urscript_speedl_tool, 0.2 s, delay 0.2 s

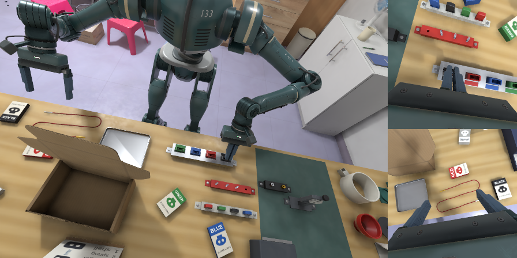R -378 495 397, -6 87 -49, -99 0 12, 110. L 251 617 272, -6 87 -49, -99 0 13, 4. Base. Camera 676, 15 84 52, 98 -18 0

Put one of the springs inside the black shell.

speedl(in_tool([0.000, 0.000, 0.000, 0.00, 0.00, 0.00]), a=5) # right
rq_move(0) # right
speedl(in_tool([0.001, 0.000, 0.003, 0.00, 0.00, 0.00]), a=5) # left
rq_move(255) # left
set_base([0.000, 0.000, 0.00])
